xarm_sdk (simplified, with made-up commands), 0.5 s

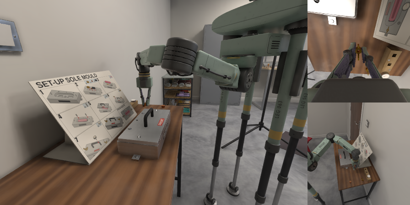R 547 -318 874, 1 -1 -100, 83 -55 1, 15. Base. Camera 826 409 1109, -40 -87 -29, -90 43 -4
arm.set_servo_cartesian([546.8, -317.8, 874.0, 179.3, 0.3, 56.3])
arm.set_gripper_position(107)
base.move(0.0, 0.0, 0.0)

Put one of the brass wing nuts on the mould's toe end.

arm.set_servo_cartesian([542.0, -194.9, 900.8, 180.1, 0.1, 61.3])
arm.set_gripper_position(1)
base.move(-0.1, -0.1, 0.0)
